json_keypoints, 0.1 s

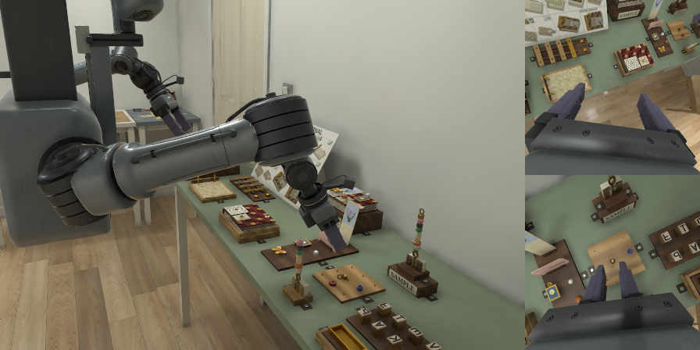R 587 -211 108, 47 -13 -87, -27 -96 0, 26. L 369 386 279, 48 -33 -81, -50 -86 5, 94. Base. Camera 35 -955 572, 40 86 -31, 91 -42 2
{"right": {"points": [530.6, -195.2, 212.4, 592.8, -189.4, 107.4, 580.5, -233.3, 107.7]}, "left": {"points": [311.4, 425.1, 376.3, 341.0, 336.5, 281.8, 397.9, 435.0, 276.1]}, "base": [0.0, 0.0, 0.000]}

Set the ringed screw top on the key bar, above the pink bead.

{"right": {"points": [548.5, -190.8, 177.3, 612.7, -190.8, 73.4, 596.7, -233.5, 73.5]}, "left": {"points": [311.1, 425.1, 376.2, 340.6, 336.4, 281.8, 397.7, 434.9, 275.9]}, "base": [0.1, -0.1, 0.000]}
